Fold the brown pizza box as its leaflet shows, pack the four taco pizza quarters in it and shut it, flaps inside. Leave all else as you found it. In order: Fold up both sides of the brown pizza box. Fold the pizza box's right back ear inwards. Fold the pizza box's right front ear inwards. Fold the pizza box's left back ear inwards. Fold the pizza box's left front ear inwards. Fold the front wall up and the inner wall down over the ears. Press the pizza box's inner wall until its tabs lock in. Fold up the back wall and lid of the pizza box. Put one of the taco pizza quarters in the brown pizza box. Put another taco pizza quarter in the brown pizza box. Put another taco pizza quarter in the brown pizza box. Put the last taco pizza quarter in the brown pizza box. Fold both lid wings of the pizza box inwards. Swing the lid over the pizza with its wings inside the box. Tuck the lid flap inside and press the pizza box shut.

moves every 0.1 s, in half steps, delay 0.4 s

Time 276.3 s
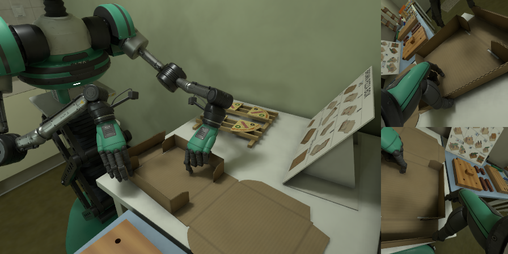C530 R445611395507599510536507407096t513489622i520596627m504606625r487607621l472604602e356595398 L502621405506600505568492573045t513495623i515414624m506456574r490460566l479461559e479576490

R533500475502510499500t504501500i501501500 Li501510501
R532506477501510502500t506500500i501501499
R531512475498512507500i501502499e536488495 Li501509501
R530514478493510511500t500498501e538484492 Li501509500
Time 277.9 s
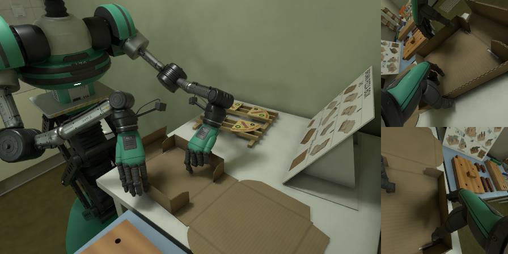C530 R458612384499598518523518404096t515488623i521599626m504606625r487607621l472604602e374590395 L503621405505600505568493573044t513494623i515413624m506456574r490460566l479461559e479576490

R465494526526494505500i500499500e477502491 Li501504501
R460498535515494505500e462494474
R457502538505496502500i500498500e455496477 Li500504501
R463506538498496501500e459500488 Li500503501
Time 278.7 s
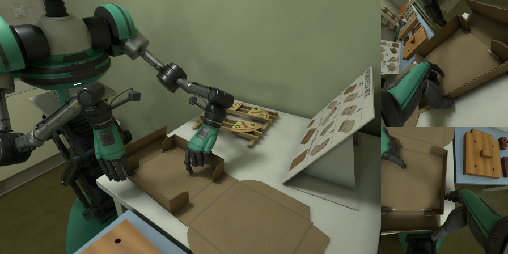C530 R443606397496586551529549418096t515488623i521599626m504606625r487607621l472604602e364592393 L503621405505600505568493573044t513493623i515412624m506456574r490460566l479461559e479576490

R499518509464498490500
R502520506464498490500 Li500502501
R503522503465498488500
R504520500468498489500i500498500e488506509 Li500501501
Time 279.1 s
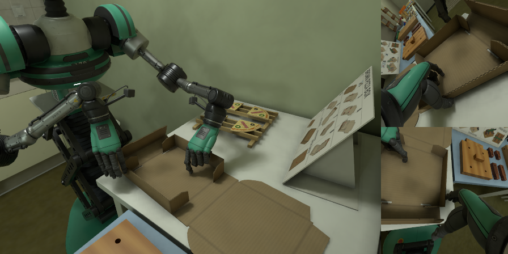C530 R439609401499595532533530411096t515488623i521600626m504606625r487607621l472604602e356590389 L503621405505600505568493573044t513493623i515412624m506456574r490460566l479461559e479576490

R504514499478498493500
R504508499
Ri501498501
Ri501497501 Li501501501
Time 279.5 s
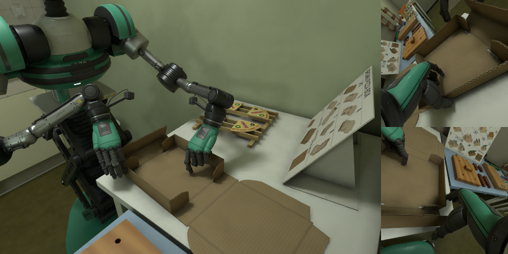C530 R439613401507600505536502407096t515488623i521598626m504606625r487607621l472604602e353590389 L503621406505600505568493573044t513493623i515412624m506456574r490460566l479461559e479576490

R503502497
R513504489500500500500i501499500 Li501500501
R524504478499498498500
R530498472505496502500
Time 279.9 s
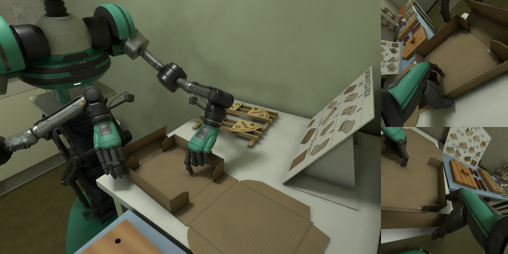C530 R439614401509600498536495407096t515488623i520597626m504606625r487607621l472604602e352591390 L503621406505600505568493573044t513493623i515412624m506456574r490460566l479461559e479576490

R531492469515498505500i501500500
R532490466520500507500
R532490466520500507500t502506503 Li501499501
R532492466517502506500t503509504
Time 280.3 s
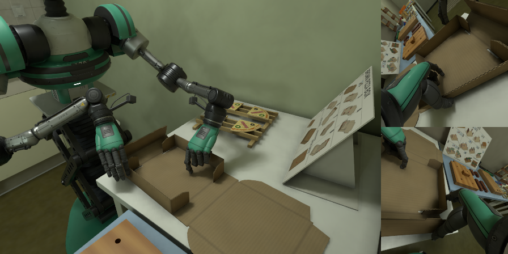C530 R442614399510600499537495407096t515486622i520595627m504606625r487607621l472604602e353590390 L503621406505600505568493573044t513493623i515412624m506456574r490460566l479461559e479576490

R533496468516506503500t504511504
R532496471513508501500t504512505
R529498474510508503500t505511504 Li500499501
R528502477505508502500t506509503
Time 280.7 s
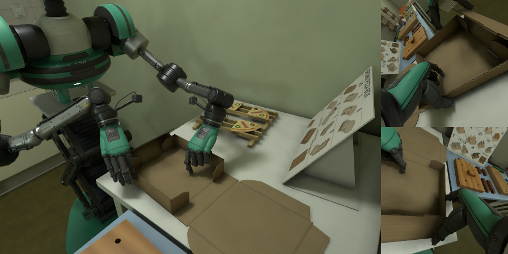C530 R447612393504599513537510408096t512481620i520595627m504606625r487607621l472604602e358589389 L503621406505600505568493573044t513493623i515412624m506456574r490460566l479461559e479576490

R528506479501508502500t506508503e525492497
R529512480497508503500e526490496 Lt502492500
R527514481498508505500 Li501498501
R519510488500506504500t501504501i502501500
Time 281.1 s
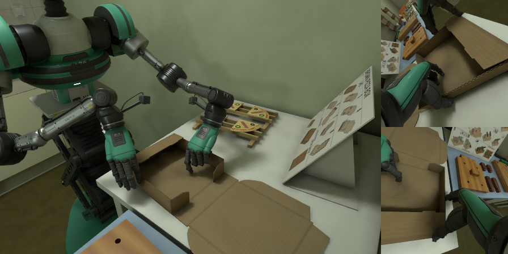C530 R453611388503598522532519407096t514487623i520595627m504606625r487607621l472604602e364588389 L503621406505600505568493573044t513493623i515412624m506456574r490460566l479461559e479576490

Rt500502500
Rt499500500
Rt498499500
R503504497t498499500i502501500
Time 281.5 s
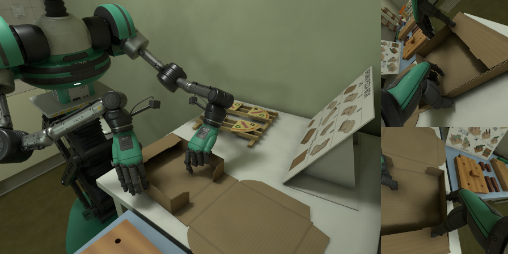C530 R458612385501598521526520405093t518492625i520595626m504606625r487607621l472604602e370586388 L503621406505600505568493573044t513493623i515412624m506456574r490460566l479461559e479576490

Rt499499500 Li500497500
Rt499499500
Rt499500500i502501500
R506504493t499500500
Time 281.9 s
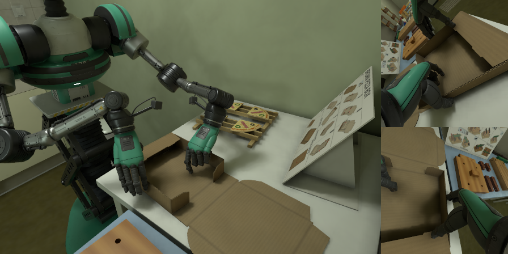C530 R458612385501598521525520405095t517490624i520596626m504606625r487607621l472604602e371586389 L503621406505600505568493573044t513493623i515412624m506456574r490460566l479461559e479576490

R508506488503500501500
R508504488t499501500
hold
hold
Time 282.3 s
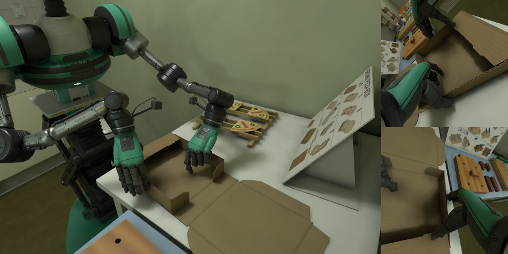C530 R458612384501598521525520405096t516488623i521597626m504606625r487607621l472604602e371586389 L503621406505600505568492573044t513492623i515411624m506456574r490460566l479461559e479576490

Ri500501500
Rt500502501
hold
hold
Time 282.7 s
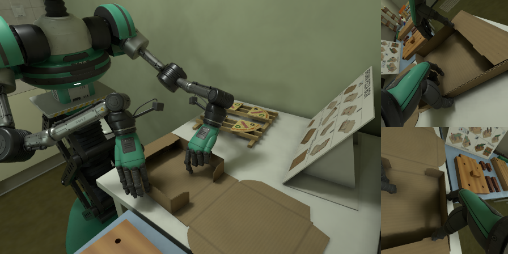C530 R459613383501598522524521405096t515487623i522598626m504606625r487607621l472604602e372586389 L503621406505600505568492573044t513492623i515411623m506456574r490460566l479461559e479576490

R491488504516496503500i500500499
R478474510531494503500
R470474516538494505500t501502501i499500500
R467482519538496505500t501500500i499497501
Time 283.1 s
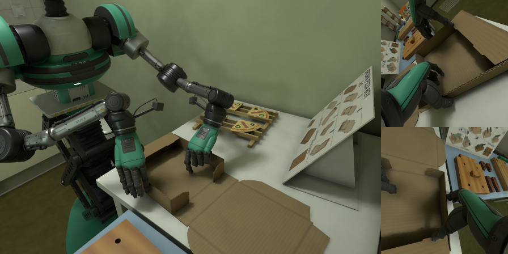C530 R459613383501598522525521405096t514487623i522599626m504606625r487607621l472604602e372586389 L503621406505600505568492573044t513492623i515411623m506456574r490460566l479461559e479576490

R462488525532496505500e474500488
R458492531523494504500t500499500e462490474
R454496537511494502500i501497501e454486470 Li501497501
R457502540503494501500e453484471
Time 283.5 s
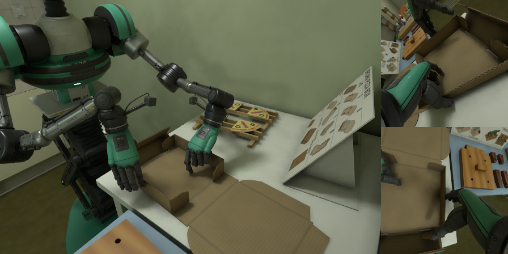C530 R454608387498590543527542413096t515489623i521601625m504606625r487607621l472604602e370586389 L503621406505600505568492573044t513492623i515411623m506456574r490460566l479461559e479576490

R466508534489496498500t500499500i501497501e461482472
R480512525476496494500e471482475 Li500497501
R487514518469494492500i501498500e480488486
R494516513467496491500e488496496
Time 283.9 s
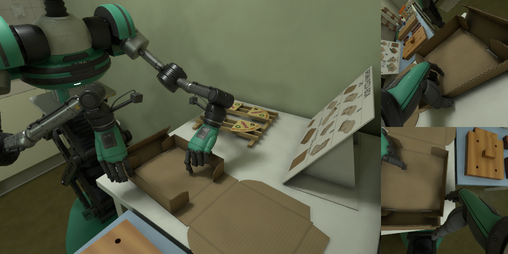C530 R444606395495584554529553420096t515489623i520599626m504606625r487607621l472604602e363585385 L503621406505600505568492573044t513492623i515411624m506456574r490460566l479461559e479576490

R497518510466498489500 Li500496501
R500520506466498489500
R503520501466498489500i500497501
R507520497465498488500
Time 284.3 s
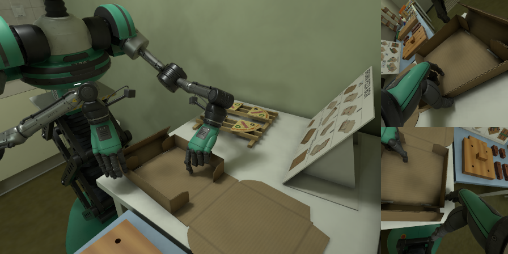C530 R439608400497593537534536413096t515488623i521598626m504606625r487607621l472604602e356582380 L503621406505600505568492573044t513492623i515411624m506456574r490460566l479461559e479576490

R517518489472498489500
R526514479483500494500i501500500
R531504469501500502500
R533494464515500507500i501502500
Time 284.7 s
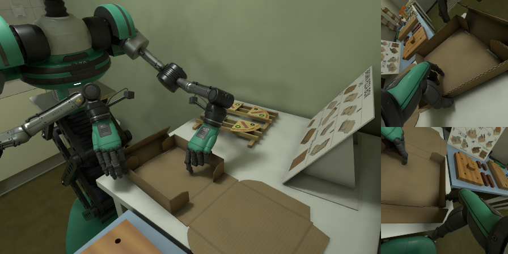C530 R439612401505599511537509407096t515488623i521596626m504606625r487607621l472604602e355582380 L503621406505600505568493573043t513492623i515411624m506456574r490460566l479461559e479576490

R534490461522502507500 Li500496500
R533492464519502506500t501504502i501501500e520488490
R529494470517504504500t502505502i501501499
R525494476514506503500t502506502i501502499
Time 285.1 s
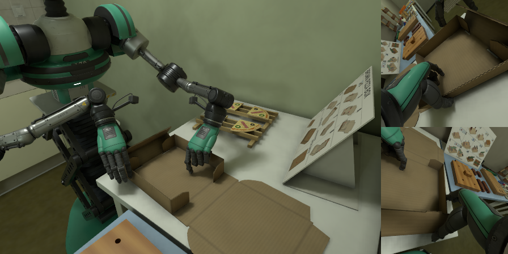C530 R444613396507600504537501407096t514485622i520595627m504606625r487607621l472604602e357582380 L503621406505600505568493573043t513492623i515411624m506456574r490460566l479461559e479576490

R522496479510508503500t503507502
R521500483505508502500 Li501496500
R521506483500510504500t503506502
R520514486496510506500t505508503i501499501 Li501496500
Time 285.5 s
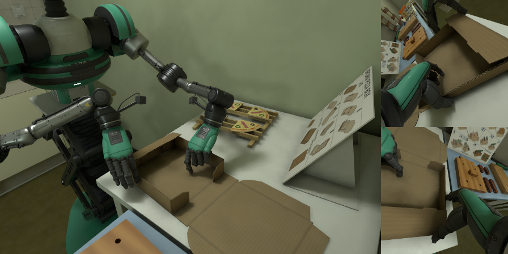C530 R450612391504598517535515407096t513485622i521597626m504606625r487607621l472604602e361580379 L503621406505600505568493573043t513492623i515411624m506456574r490460566l479461559e479576490

R518524491490510508500t505508503i501498501
R514528497486512509500t505510504i500498501
R511524500489508506500t508513505i500499500
R505522502t511516506i500501499
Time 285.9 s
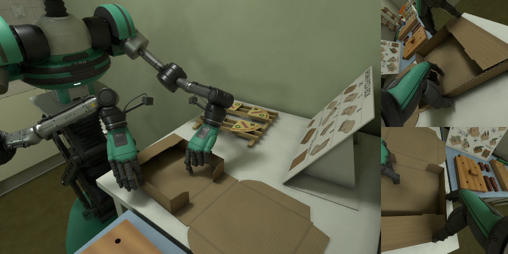C530 R454611388503598520529518406096t513484621i521599626m504606625r487607621l472604602e365580380 L503621406506600505568492573044t513492623i515411624m506456574r490460566l479461559e479576490

Rt514517507
Rt516519507i501502499
Rt517520507
R504520500t518521507
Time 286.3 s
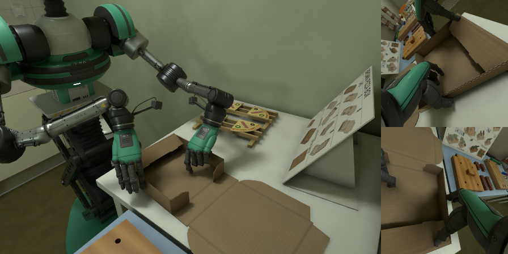C530 R456613387499599515523515404096t507481619i521597627m504606625r487607621l472604602e371580381 L503621406506600505568492573044t513492623i515411623m506456574r490460566l479461559e479576490

R509516495496502501500t519522507i500499501
R515512490501502504500t519523507
R513518495494504502500t512519504i500497501 Li501496501
R506520500487504499500t504508501
R501516504t499501500i501498500
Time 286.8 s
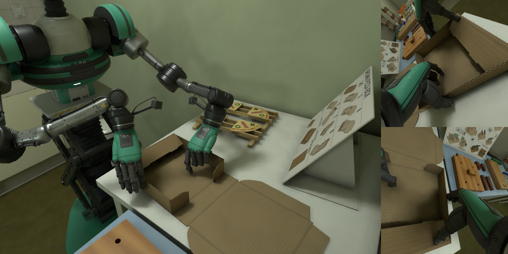C530 R456612387498599516523516404096t509482620i521599625m504606625r487607621l472604602e371580381 L503621406506600505568492573044t513492623i515411623m506456574r490460566l479461559e479576490

Rt498496500
Rt496493499i501499500
Rt494490498i501499501
Rt493487497i501500500
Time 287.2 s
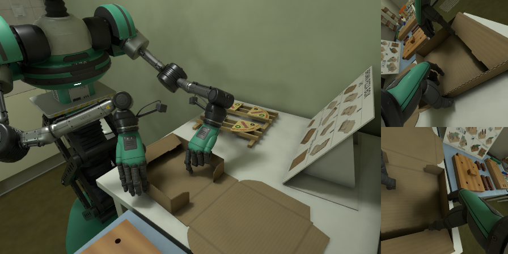C530 R458615386497599514521515403084t529503627i520598626m504606625r487607621l472604602e373580382 L503621406506600505568492573044t514492623i515411624m506456574r490460566l479461559e479576490

Rt491486496i501499500 Li500496501
Rt489486496
Rt487487496
R499508503t486488496i501499501
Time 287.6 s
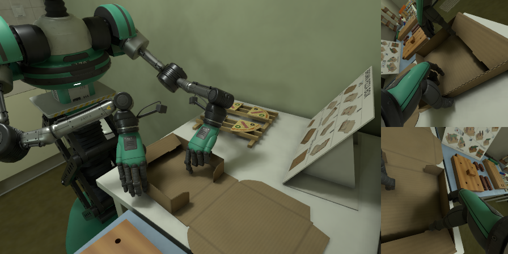C530 R458615386498599513520513403085t528501627i520597626m504606625r487607621l472604602e373580382 L503621406505600505568492573043t514492623i515411624m506456574r490460566l479461559e479576490

R499508503499498503500t486490496i501498501
Rt486492496i501499501
Ri501499500
Rt489496497i502500500 Li499495500
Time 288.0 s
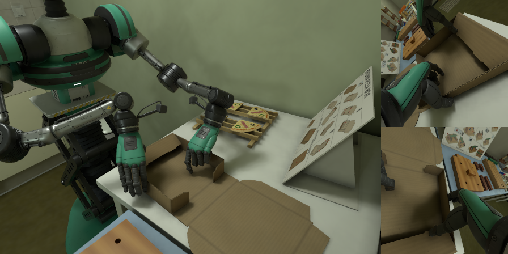C530 R458615386498599513520513403095t522491624i520597626m504606625r487607621l472604602e373580382 L503621406505600505568493573043t514492623i515411624m506456574r490460566l479461559e479576490

R496512506496496500500i502499500
R491518510492498497500t492499498i502501499
R492520512490500497500t493501500i502504499
Rt494503500i501505498
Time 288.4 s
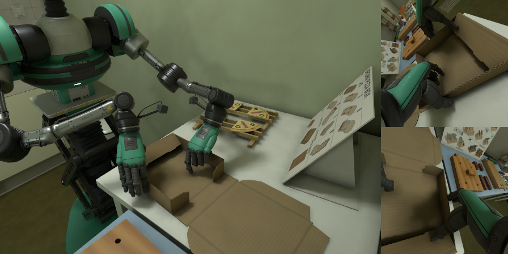C530 R458615385498599513519513403096t515484622i520599626m504606625r487607621l472604602e374580383 L503621406505600505568493573043t514492623i515411624m506456574r490460566l479461559e479576490

Rt495503501i501506498
Rt496503501i501505498
Rt497503501i501506498 Li500496500
R497510503498496501500t497503501
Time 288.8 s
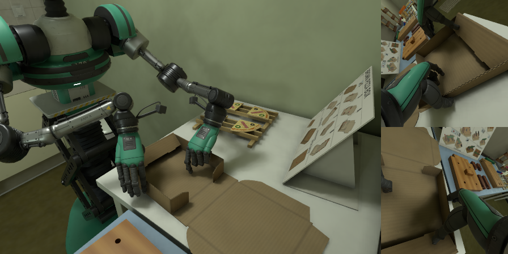C530 R458615385500600510517509402096t512483621i522598627m504606625r487607621l472604602e373580383 L503621406505600505568493573043t514492623i515411624m506456574r490460566l479461559e479576490

Rt498503501i500505498
Rt499502501
Li499497500
R500508500t500501500
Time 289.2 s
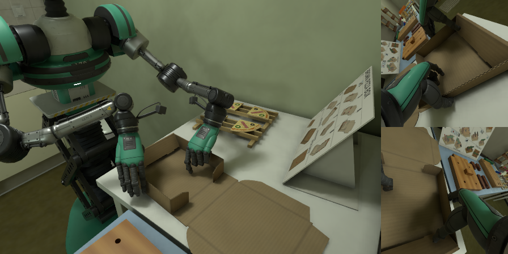C530 R457616386500600508517508402096t512486622i522603625m504606625r487607621l472604602e373581383 L503621406505600505568493573043t513492623i515411624m506456574r490460566l479461559e479576490

hold
R499508503497498497500
R494512507491498488500t498499500
R487516511487498482500e466508496
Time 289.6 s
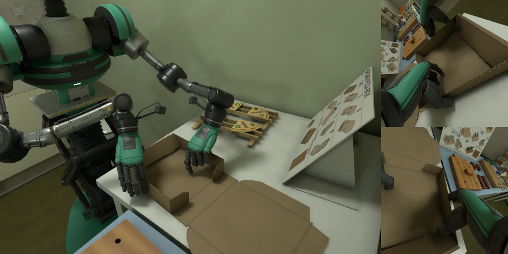C530 R457616386500600508518508402096t512488623i521606624m504606625r487607621l472604602e372581383 L503621406505600505568492573043t513492623i515410624m506456574r490460566l479461559e479576490

R485516516485498478500t500497499e463508497
R489516515484498480500
R492520507487498488500t498494498
R496522500489498493500t496492497
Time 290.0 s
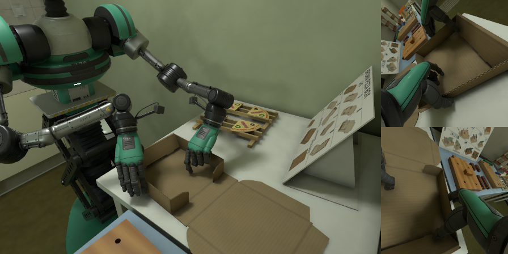C530 R457617387504600505518504402096t514490624i521606624m504606625r487607621l472604602e371581383 L503621406505600505568492573043t513492623i515410623m506456574r490460566l479461559e479576490

R500518494t495491497
R500514489t495492497 Li500498501
Rt495493497
Ri500502500
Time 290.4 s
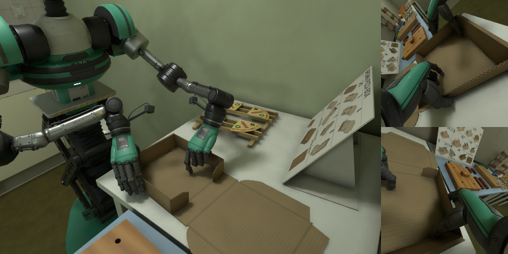C530 R455619388518598494518491402096t518493625i521606624m504606625r487607621l472604602e365583383 L503621406505600506568492573043t513492623i515410623m506456574r490460566l479461559e479576490

Rt494496498i500501500
hold
Rt493497498 L500522500
L500510496509500495500
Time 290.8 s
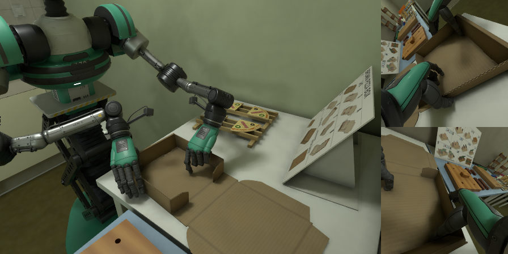C530 R456620387520598492518488402096t517487623i521605624m504606625r487607621l472604602e363583382 L503621406505600505568492573043t513492623i515410624m506456574r490460566l479461559e479576490

L502492495
Rt493498499 L508468505507496495500
Rt494499499 L511444517503488497500i499501500
L500434528501476497500i500502500
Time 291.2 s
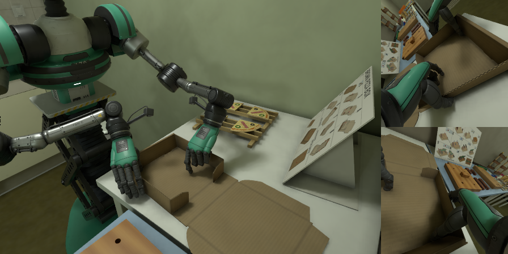C530 R456620387520598492518488402096t517486623i521606624m504606625r487607621l472604602e363583382 L503621406505600506568492573043t513492623i515410624m506456574r490460566l479461559e479576490

Rt495501500 L489436534500468500500t500507500
Rt496502500 L485436534498464501500t500510500
Rt497503500 L485446529498466501500
L491470516500480500500t500505500
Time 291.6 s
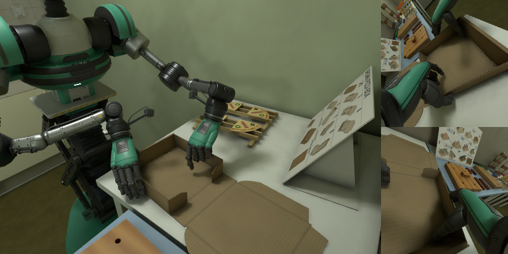C530 R456620386519598493518489402096t514484622i521606624m504606625r487607621l472604602e363583382 L504614407507599509565489575038t515486623i515408624m506456574r490460566l479461559e481575491

Rt498504501i500499500
Lt500501500
Rt497505502
Rt497506502
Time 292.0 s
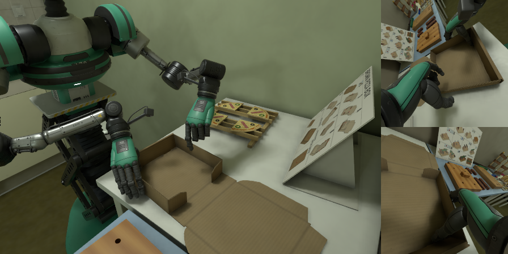C530 R456620387519598493518489402096t513484622i521606624m504606625r487607621l472604602e363583382 L501601414505600508545490589045t515493623i515410624m506456574r490460566l479461559e482577501

Rt498506502i500501500
Rt499506501 L498498501
hold
Rt500506502
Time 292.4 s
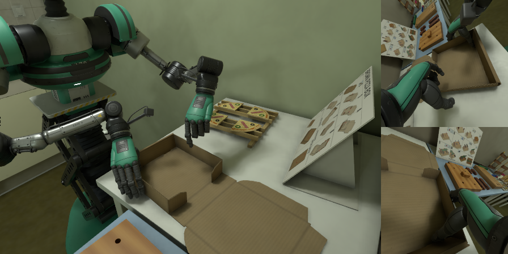C530 R456620387519598493519489402096t513485622i521605624m504606625r487607621l472604602e363583382 L501600414505599509542490590047t515495623i515410624m506456574r490460566l479461559e482577502

Rt500507502i500498501
Rt500508502
Rt500508502
Rt500509502
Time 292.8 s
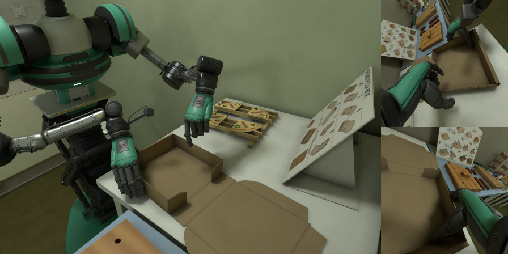C530 R456620387519598493519489402096t514486622i521607624m504606625r487607621l472604602e363583382 L501600415505599509542490590047t515495623i515410624m506456574r490460566l479461559e482577502

hold
Rt500509502
hold
Rt500508502 Lt500504501i500497501
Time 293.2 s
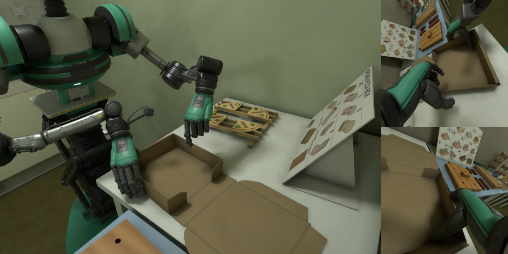C530 R456620387519598493519490402096t514487622i521606624m504606625r487607621l472604602e363583382 L501600415505599509542490590047t515495623i515410624m506456574r490460566l479461559e482577502

Rt500508502 Lt500509501i500491501
Lt500514501i500487500
Ri501499500 Lt500513499i500488498
Rt500504500
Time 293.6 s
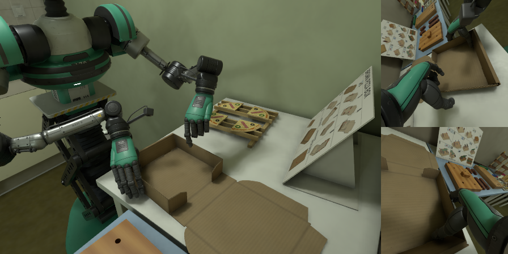C530 R456620387519598494519490402096t515489623i521606624m504606625r487607621l472604602e363583382 L501600415505599509542490590047t515495623i515410624m506456574r490460566l479461559e482577502

Rt499502500i501500500
Rt499500499
Ri500504499
hold
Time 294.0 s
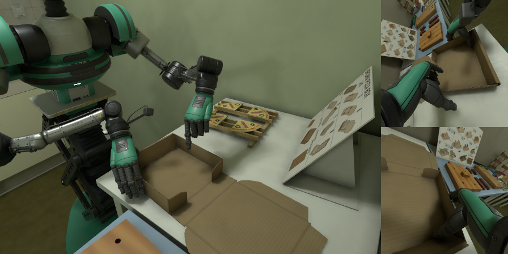C530 R456620387519598494519490402096t515492624i521605624m504606625r487607621l472604602e363583382 L501600415505599509542490590068t515509624i515396624m506456574r490460566l479461559e482577502

Ri500503499
Ri500502499
Ri500501500
Ri500499500
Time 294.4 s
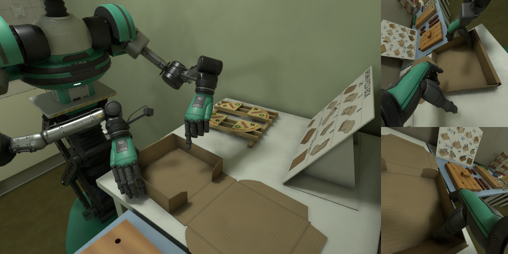C530 R456620387519598493519490402096t516491623i521604625m504606625r487607621l472604602e363583382 L501600414505599509542490590070t515512623i515398625m506456574r490460566l479461559e482577502

hold
Lt500494501i500501500
L491502505501488502500t500488502i500507501
L481504512501472502500t500484501i500511500
L476506516500464500500t500486500
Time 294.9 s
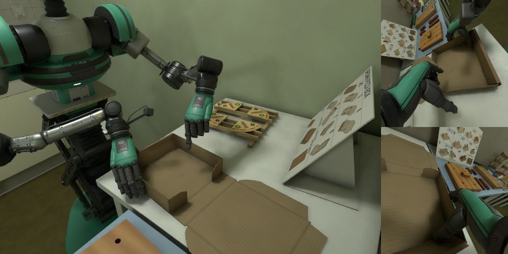C530 R456620387519598493519490402096t516491623i521606624m504606625r487607621l472604602e363583382 L501600414505599509542490590070t515512623i515398625m506456574r490460566l479461559e482577502

L475504518500464500500t500489500
L475504518500464500500t500489500i500505499
L475504518500464500500t500486500i500510500
L475504518500464500500i500513500
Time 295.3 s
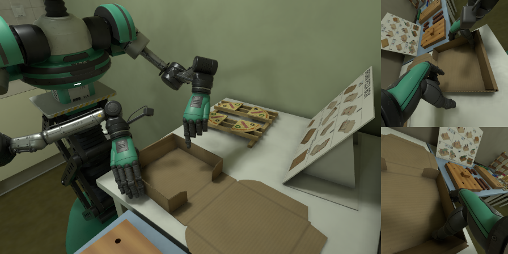C530 R456620387519598494519490402096t516491623i521606624m504606625r487607621l472604602e363583382 L498600416503599510530490595051t515499625i515409627m506456574r490460566l479461559e481579505

L475504518503464501500t500498500i500512500
L474506516503464501500t500499500i500505500
L474506516500466500500t500499500i500504500
L477504517500466500500
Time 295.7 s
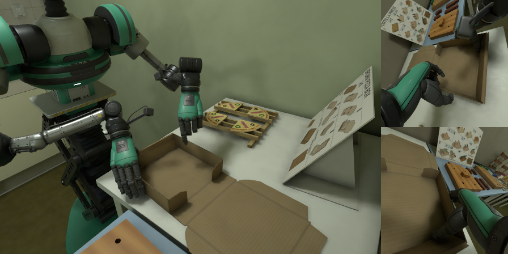C530 R456620387519598493519490402096t516491623i521606624m504606625r487607621l472604602e363583382 L492601420501600510503490599032t515484624i515417625m506456574r490460566l479461559e477584512

L477504517501464502500t501495499i501507499
Rt498501500 L475504518501464502500t500499500i500501500
L474504516502464499500
L474504516502464499500
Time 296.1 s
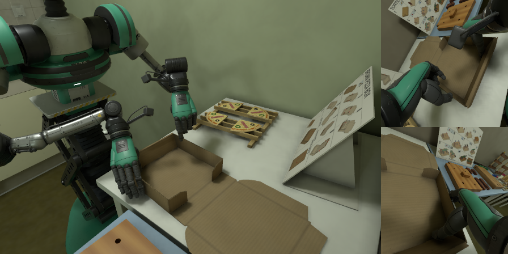C530 R456620387519598493519490402096t516491623i521606624m504606625r487607621l472604602e363583382 L487602424498600510477490597025t515481624i515426625m506456574r490460566l479461559e473587517

L475504518502464499500
L475506518501464502500
L475504518501466502500
L483502511502478499500
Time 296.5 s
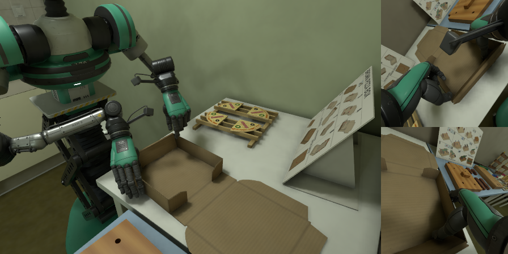C530 R456620387519598493519490402096t516491623i521606624m504606625r487607621l472604602e363583382 L481603428495599509452490587023t515480624i515428625m506456574r490460566l479461559e469590520

L495502504502492499500
hold
L502500499
hold
